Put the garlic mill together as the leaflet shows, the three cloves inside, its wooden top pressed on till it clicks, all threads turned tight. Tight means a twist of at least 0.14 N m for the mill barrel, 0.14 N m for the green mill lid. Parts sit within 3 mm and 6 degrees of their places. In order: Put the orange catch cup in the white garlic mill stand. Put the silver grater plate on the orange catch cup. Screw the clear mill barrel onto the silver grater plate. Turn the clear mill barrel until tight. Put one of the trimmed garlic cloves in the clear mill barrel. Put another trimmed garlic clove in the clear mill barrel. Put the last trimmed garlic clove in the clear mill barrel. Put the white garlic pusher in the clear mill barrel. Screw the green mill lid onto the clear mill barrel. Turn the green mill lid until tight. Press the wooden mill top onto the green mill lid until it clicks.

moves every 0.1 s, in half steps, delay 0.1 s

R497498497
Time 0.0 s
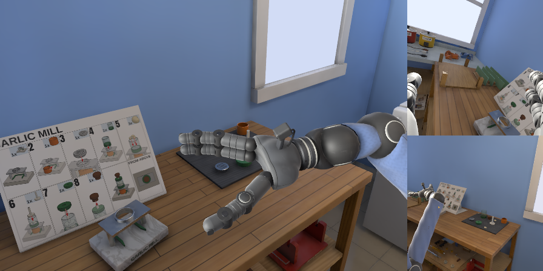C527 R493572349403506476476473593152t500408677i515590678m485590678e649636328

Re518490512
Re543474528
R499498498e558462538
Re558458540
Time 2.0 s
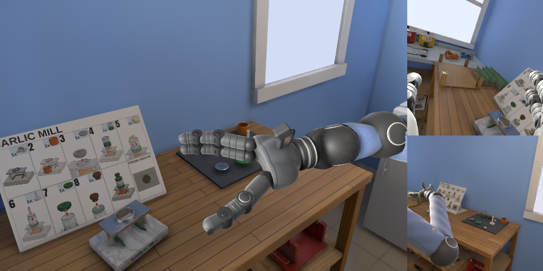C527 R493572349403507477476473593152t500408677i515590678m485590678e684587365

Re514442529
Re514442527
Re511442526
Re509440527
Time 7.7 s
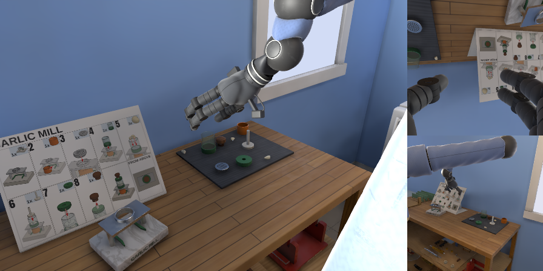C527 R499577426443569545436498423076t500447677i515545678m485545678e628480452

R537524585556458454500t500509499i500495499m500495499e537510500
R534524582550458453500t500503500i500502500m500502500e544518501
R532526580546458455500t500501500e554522500
R532526579542458458500e553524498
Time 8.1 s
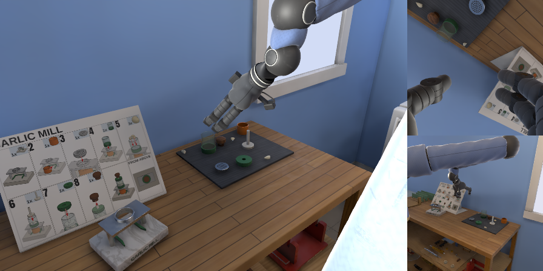C527 R506581443450568553466541415067t500453676i515543678m485543678e637483452

R533526578540460456500i500502500m500502500
R533528578539458454500
R533528578539458454500
R534530580537458455500e550520495
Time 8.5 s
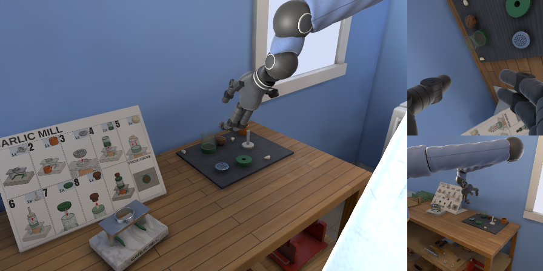C527 R514588460455568558509568427070t500453676i515545678m485545678e647486451

R534532580537458453500e542508493
R533534582536456451500
R533536582533456447500
R535540584532456448500
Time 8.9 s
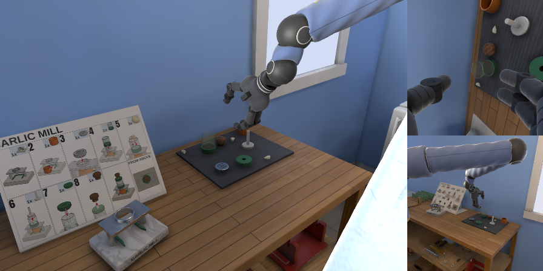C527 R522596481461567563559571461070t500453676i515546678m485546678e653487450

R536542586531454446500e516504498
R538546587529452445500e504496499
R534548588526452443500e492492500
R535552590524452444500e482496503
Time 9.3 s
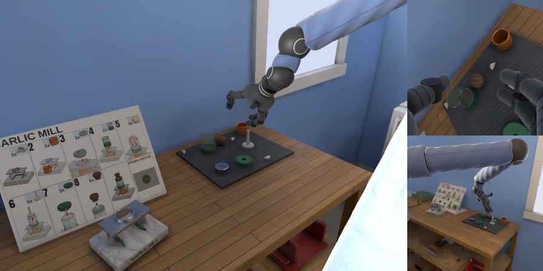C527 R530607500467569565590543499070t500453676i515546678m485546678e653486450

R533548582521454447500e495522505
R530544575518458452500e519560507
R528538559514466461500e526568505
R521530546511474470500e518556504
